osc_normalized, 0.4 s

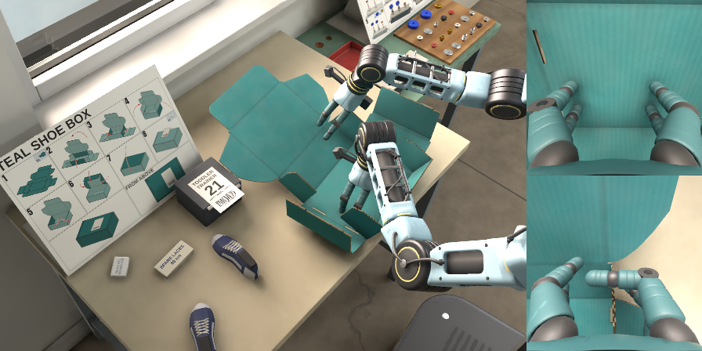R 631 -128 844, 31 1 -95, 2 -100 0, 13, tips 18 -49 131, 19 -20 95, -19 18 131, -19 -75 127. L 457 28 796, 0 0 -100, 1 -100 0, 94, tips 19 54 131, 19 -56 131, -19 -55 131, -19 55 131. Base. Camera 197 792 1866, 36 -50 -79, -80 -60 1

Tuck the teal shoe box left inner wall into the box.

[-0.144, 0.015, 0.008, -0.011, -0.137, -0.001, 0.77, 0.000, 0.000, 0.000, 0.000, 0.000, 0.000, 0.000, 0.000, 0.000, 0.000, 0.000, 0.000, 0.002, -0.001, -0.001, 0.000, 0.000, 0.000, -0.67, -0.006, 0.006, 0.006, 0.000, 0.000, 0.000, 0.000, 0.000, 0.000, 0.000, 0.000, 0.000, 0.000, 0.000, 0.000]
